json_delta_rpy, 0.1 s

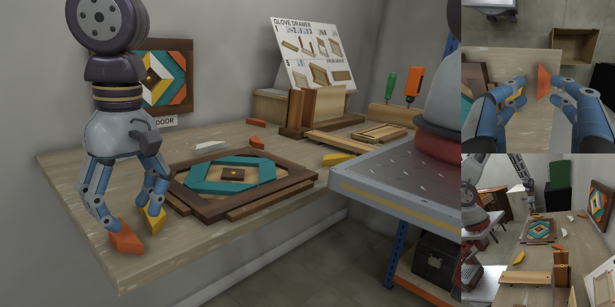R 542 383 55, 0 0 -100, -6 100 0, 40, tips 18 -28 147, 18 28 147, -18 28 147, -18 -28 146. Camera 158 526 287, 71 -62 -34, -64 -76 4

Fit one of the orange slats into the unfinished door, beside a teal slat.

{"arm": {"position": {"x": -0.9, "y": 1.5, "z": -3.7}, "rotation": {"roll": -0.1, "pitch": 0.2, "yaw": -0.5}}}
